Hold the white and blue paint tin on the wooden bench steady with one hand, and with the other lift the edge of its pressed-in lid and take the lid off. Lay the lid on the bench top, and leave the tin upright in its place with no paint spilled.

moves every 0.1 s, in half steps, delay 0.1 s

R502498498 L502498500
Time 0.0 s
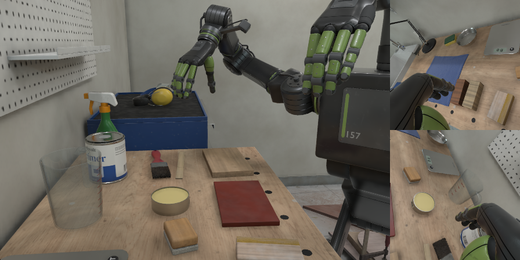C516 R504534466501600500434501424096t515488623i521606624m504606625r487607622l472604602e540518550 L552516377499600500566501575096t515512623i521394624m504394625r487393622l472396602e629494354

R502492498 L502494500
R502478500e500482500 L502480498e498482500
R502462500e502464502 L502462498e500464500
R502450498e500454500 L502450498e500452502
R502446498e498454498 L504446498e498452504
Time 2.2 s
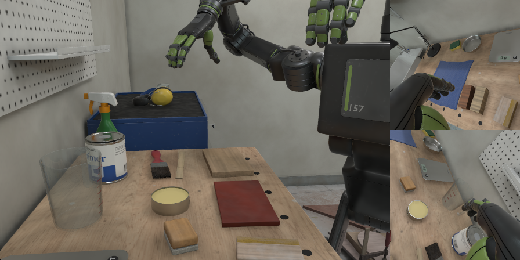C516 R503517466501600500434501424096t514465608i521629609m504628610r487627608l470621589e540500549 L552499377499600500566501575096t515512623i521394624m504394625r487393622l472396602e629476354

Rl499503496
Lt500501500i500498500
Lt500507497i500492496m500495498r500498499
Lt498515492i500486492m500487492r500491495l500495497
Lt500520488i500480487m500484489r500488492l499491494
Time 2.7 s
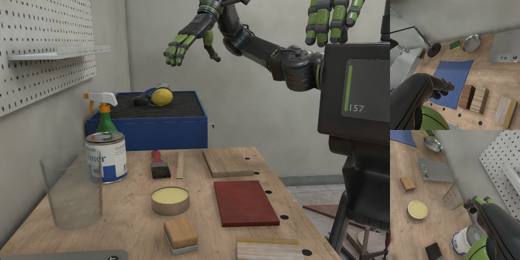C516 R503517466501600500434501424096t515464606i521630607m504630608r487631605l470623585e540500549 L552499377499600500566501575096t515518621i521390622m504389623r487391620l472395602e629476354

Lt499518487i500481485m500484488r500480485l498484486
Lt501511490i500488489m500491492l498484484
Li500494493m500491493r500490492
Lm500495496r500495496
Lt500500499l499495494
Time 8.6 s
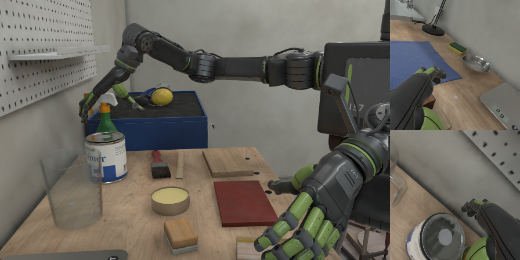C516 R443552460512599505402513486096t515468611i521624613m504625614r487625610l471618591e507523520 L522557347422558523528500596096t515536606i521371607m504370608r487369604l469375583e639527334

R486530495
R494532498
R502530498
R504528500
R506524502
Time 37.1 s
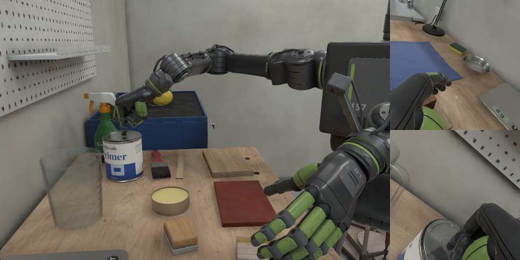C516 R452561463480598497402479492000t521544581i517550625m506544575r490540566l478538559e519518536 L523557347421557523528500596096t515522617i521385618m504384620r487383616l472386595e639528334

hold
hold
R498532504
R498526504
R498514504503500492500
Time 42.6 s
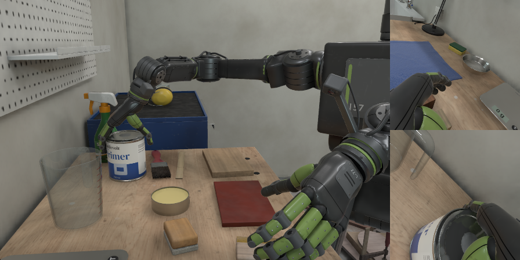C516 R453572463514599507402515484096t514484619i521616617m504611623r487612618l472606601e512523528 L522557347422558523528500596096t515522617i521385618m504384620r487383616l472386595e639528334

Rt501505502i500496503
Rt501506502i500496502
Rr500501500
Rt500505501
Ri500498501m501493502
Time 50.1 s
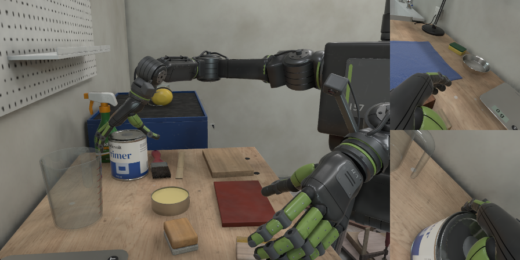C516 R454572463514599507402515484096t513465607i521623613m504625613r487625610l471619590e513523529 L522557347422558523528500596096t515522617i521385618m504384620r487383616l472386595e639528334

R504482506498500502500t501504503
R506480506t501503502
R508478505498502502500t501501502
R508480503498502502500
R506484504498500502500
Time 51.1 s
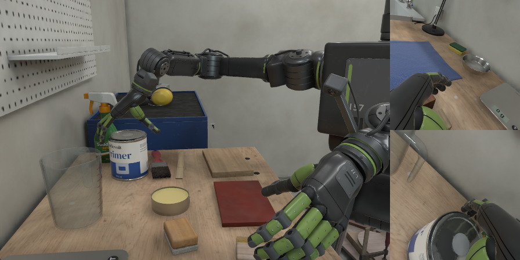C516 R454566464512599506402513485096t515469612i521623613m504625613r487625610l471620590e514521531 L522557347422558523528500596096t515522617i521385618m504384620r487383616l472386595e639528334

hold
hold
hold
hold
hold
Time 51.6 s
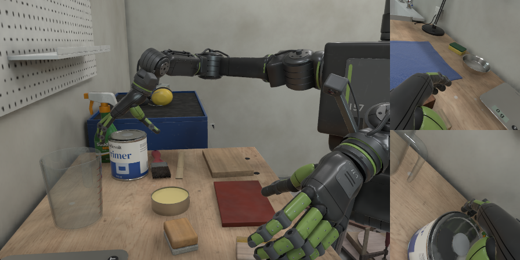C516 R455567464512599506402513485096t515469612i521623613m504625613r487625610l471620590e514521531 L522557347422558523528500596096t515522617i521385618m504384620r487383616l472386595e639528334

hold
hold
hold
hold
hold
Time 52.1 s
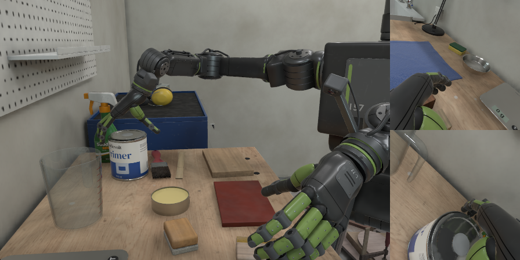C516 R455567464512599506402513485096t515469612i521623613m504625613r487625610l471620590e514521531 L522557347422558523528500596096t515522617i521385618m504384620r487383616l472386595e639528334

hold
hold
hold
hold
hold
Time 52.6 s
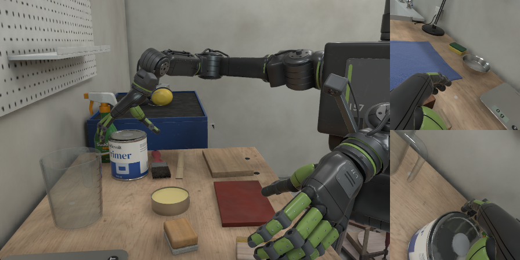C516 R455567464512599506402513485096t515469612i521623613m504625613r487625610l471620590e514521531 L522557347422558523528500596096t515522617i521385618m504384620r487383616l472386595e639528334

hold
hold
hold
hold
hold
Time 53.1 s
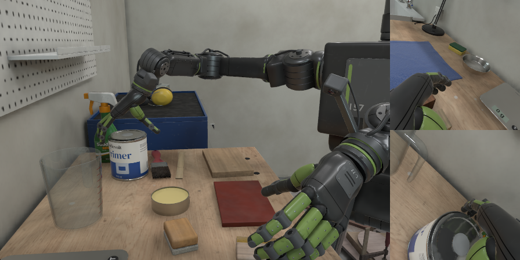C516 R455567464512599506402513485096t515469612i521623613m504625613r487625610l471620590e514521531 L522557347422558523528500596096t515522617i521385618m504384620r487383616l472386595e639528334

hold
hold
hold
hold
hold
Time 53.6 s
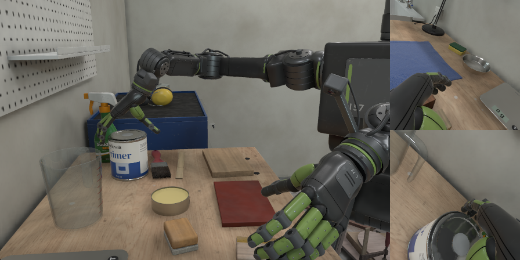C516 R455567464512599506402513485096t515469612i521623613m504625613r487625610l471620590e514521531 L522557347422558523528500596096t515522617i521385618m504384620r487383616l472386595e639528334

hold
hold
hold
hold
hold
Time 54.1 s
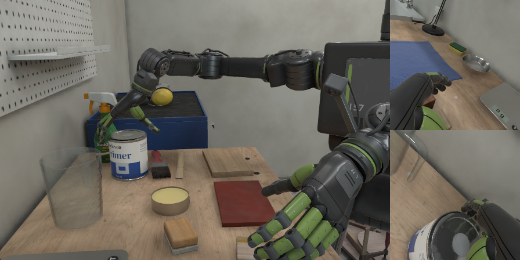C516 R455567464512599506402513485096t515469612i521623613m504625613r487625610l471620590e514521531 L522557347422558523528500596096t515522617i521385618m504384620r487383616l472386595e639528334

hold
hold
hold
hold
hold
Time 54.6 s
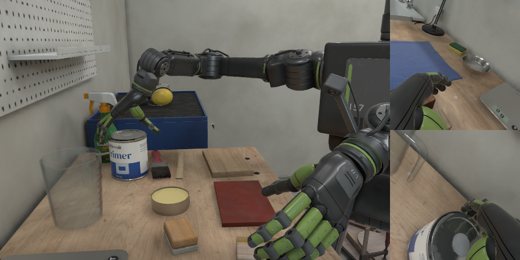C516 R455567464512599506402513485096t515469612i521623613m504625613r487625610l471620590e514521531 L522557347422558523528500596096t515522617i521385618m504384620r487383616l472386595e639528334

hold
hold
hold
hold
hold
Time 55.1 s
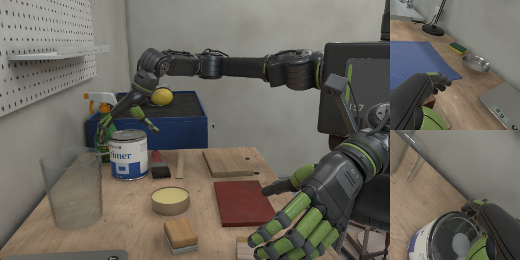C516 R455567464512599506402513485096t515469612i521623613m504625613r487625610l471620590e514521531 L522557347422558523528500596096t515522617i521385618m504384620r487383616l472386595e639528334

hold
hold
hold
R506498502
R508500503
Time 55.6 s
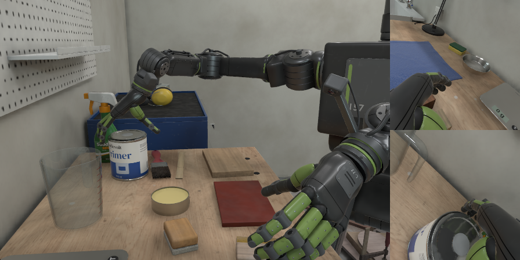C516 R455567464512599506402513485096t515469612i521623613m504625613r487625610l471620590e514521531 L522557347422558523528500596096t515522617i521385618m504384620r487383616l472386595e639528334

R508500503
R508500501
hold
hold
hold
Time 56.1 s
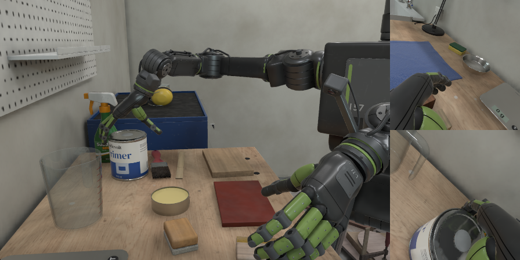C516 R456567465512599506402513485096t515469612i521623613m504625613r487625610l471620590e515521532 L522557347422558523528500596096t515522617i521385618m504384620r487383616l472386595e639528334

Rt500500501i500499501m500499501r500498501l501499501
Rt500508506i500488509m500488509r500486509l501488510
Rt500512508
Ri500488507m500488508r500487508l500488509
Rt500507503i500499499m500487505r500488504l500492505
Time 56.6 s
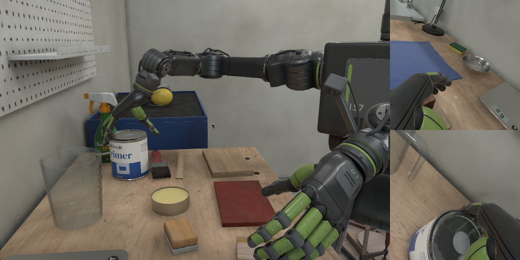C516 R455567465512599505402512485096t515479619i521617619m504614622r487612619l473605602e515521532 L522557347422558523528500596096t515522617i521385618m504384620r487383616l472386595e639528334

Rm500498500r500488503l500495503
Rt500504502m500501499r500490501l500496502
Rt500507504r500505499
Rt500511504
Rt500512503
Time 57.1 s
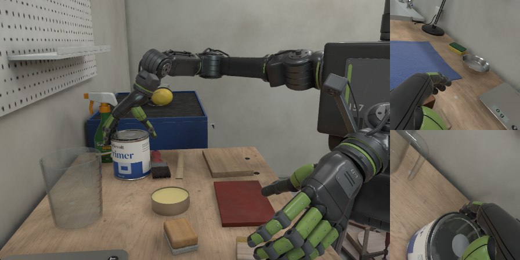C516 R456567465512599506402513485096t515488623i522619616m504613622r487609620l473598605e515521532 L522557347422558523528500596096t515522617i521385618m504384620r487383616l472386595e639528334

Rt501506502i499496502m500497501r501501500l499509495
Rt501523503i499487505m500492502r501497501
Rt502547498i499476507m500485502r500494502
Rt503561492i499472506m500482502r500492502l500503498
Rt502557492m500480502r500495501
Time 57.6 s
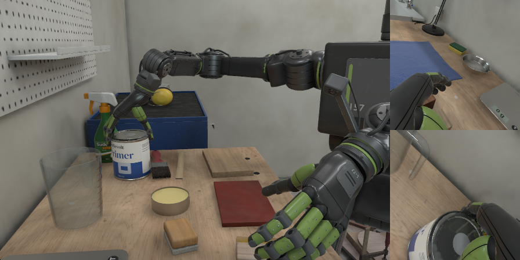C516 R456567465512599506402513485096t516498625i521612619m504612622r487608620l472607601e515521532 L522557347422558523528500596096t515522617i521385618m504384620r487383616l472386595e639528334

Rt501559492i499468507m501474504r501491502l500497502
Ri499467507
Rr501492502
Rt500562491i499469506r501491502
hold
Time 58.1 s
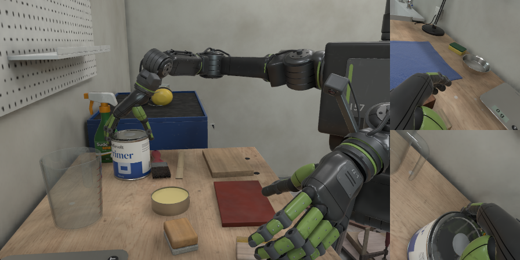C516 R456567465512599505402512485096t516496625i521611620m503611623r487607621l472604602e515520532 L522557347422558523528500596096t515522617i521385618m504384620r487383616l472386595e639528334

hold
R500500500
R502496500
R502492500t500564491i499471505m502476502r502492502
R502486498
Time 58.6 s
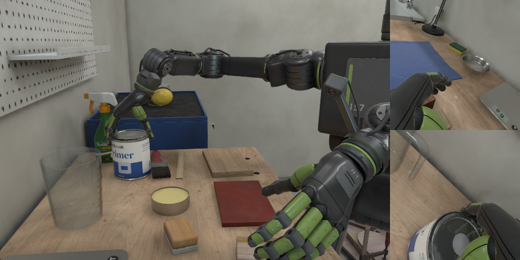C516 R456567465512599506402513485096t516496625i522611620m503611623r487607621l472604602e515521532 L522557347422558523528500596096t515522617i521385618m504384620r487383616l472386595e639528334

R504482498
R506480498r503488503
R506480500
hold
Ri496472505r503489502
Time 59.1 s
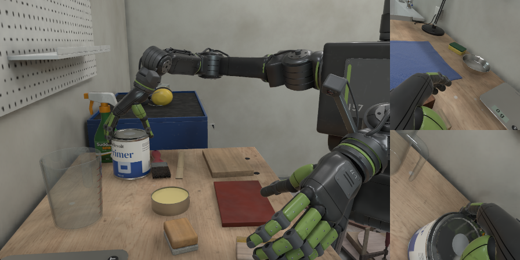C516 R456565465513599506402513485096t515497625i523610620m504612624r487607621l472604602e515520532 L522557347422558523528500596096t515522617i521385618m504384620r487383616l472386595e639528334

hold
R502490500
hold
hold
hold
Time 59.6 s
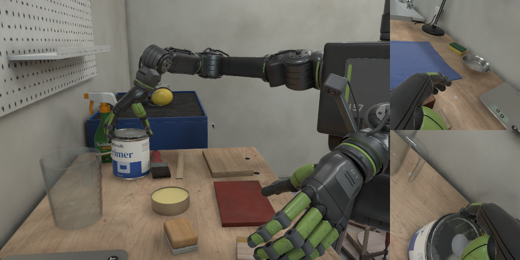C516 R456564465513599505402513485096t515498625i522610621m504611624r487607621l472604602e515520532 L522557347422558523528500596096t515522617i521385618m504384620r487383616l472386595e639528334

hold
hold
hold
hold
hold
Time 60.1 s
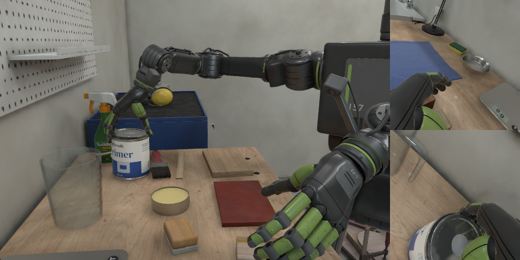C516 R456564465513599505402513485096t515498625i522610621m504611624r487607621l472604602e515520531 L522557347422558523528500596096t515522617i521385618m504384620r487383616l472386595e639528334

hold
Rt502562491i495473505m502476502r503488502
hold
hold
hold
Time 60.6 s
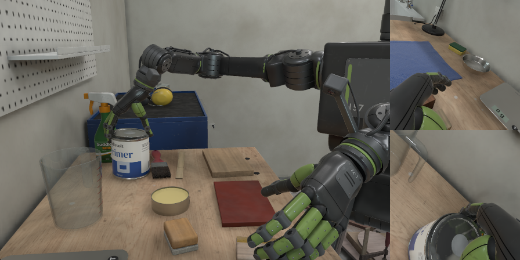C516 R456564465513599506402513485096t515498626i522610621m504611624r487607621l472604602e515520531 L522557347422558523528500596096t515522617i521385618m504384620r487383616l472386595e639528334

hold
hold
hold
Rr504487503
hold
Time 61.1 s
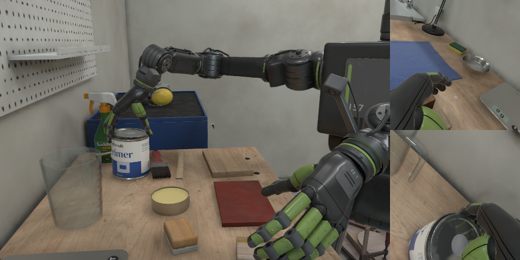C516 R456564465513599506402513485096t515498626i522610621m504611624r487607621l472604602e515520531 L522557347422558523528500596096t515522617i521385618m504384620r487383616l472386595e639528334

hold
hold
hold
hold
hold
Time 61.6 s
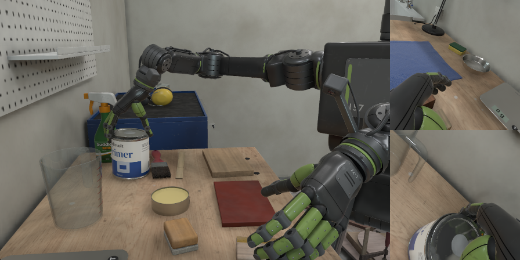C516 R456564465513599506402513485096t515498626i522610621m504611624r487607622l472604602e515520531 L522557347422558523528500596096t515522617i521385618m504384620r487383616l472386595e639528334

hold
hold
hold
hold
hold
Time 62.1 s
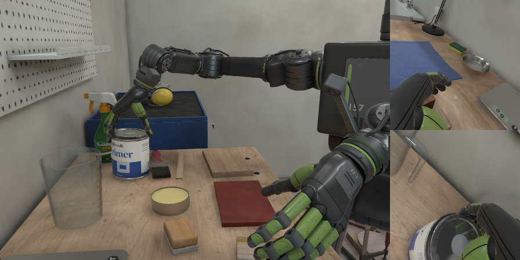C516 R456564465513599506402513485096t515498626i522610621m504611624r487607622l472604602e515521531 L522557347422558523528500596096t515522617i521385618m504384620r487383616l472386595e639528334

Ri495473505r505488502
hold
hold
hold
hold
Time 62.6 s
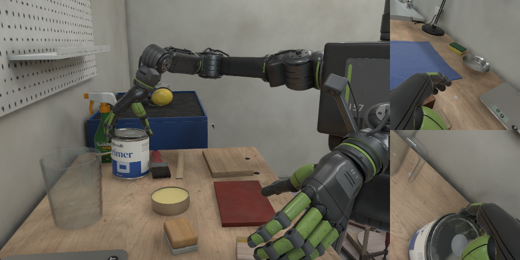C516 R456564465513599506402513485096t515498626i521610621m504611624r487607621l472604602e515521531 L522557347422558523528500596096t515522617i521385618m504384620r487383616l472386595e639528334

hold
hold
hold
hold
Ri494474505r505487503
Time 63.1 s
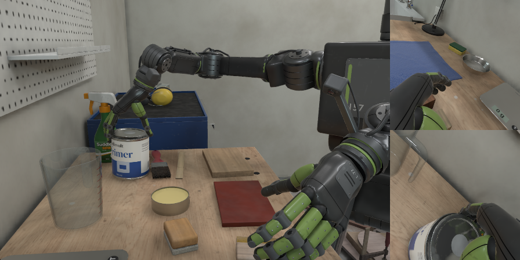C516 R456564465513599506402513485096t515498626i521610621m504611624r487607621l472604602e515521531 L522557347422558523528500596096t515522617i521385618m504384620r487383616l472386595e639528334

hold
hold
hold
hold
hold
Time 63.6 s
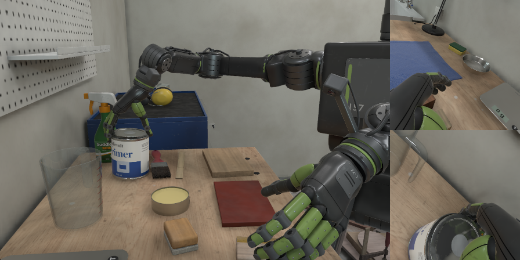C516 R456564465513599506402513485096t515498626i521610621m504611624r487607622l472604602e515521531 L522557347422558523528500596096t515522617i521385618m504384620r487383616l472386595e639528334

hold
hold
hold
hold
hold
